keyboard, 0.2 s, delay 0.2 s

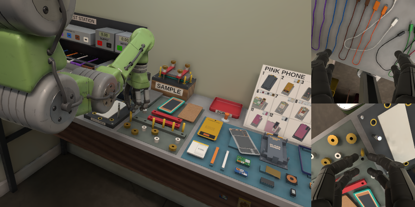R -29 433 782, 0 100 0, -61 0 79, 17, tips 18 -16 146, 18 16 146, -18 16 147, -18 -16 147. L -525 352 1044, 0 100 0, 100 0 -5, 126, tips 18 74 147, 18 -74 147, -18 -74 147, -18 74 147. Base. Camera 498, 5 46 88, 99 -11 0

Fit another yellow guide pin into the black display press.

R> a1 f5
